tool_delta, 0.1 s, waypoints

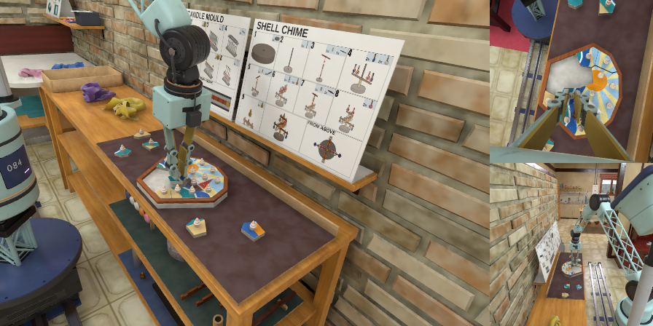R -159 441 748, -11 99 12, 72 0 69, 15. Base. Camera 522, 3 48 88, 100 -7 0

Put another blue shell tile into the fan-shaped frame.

R498500510500500500485 B500500500
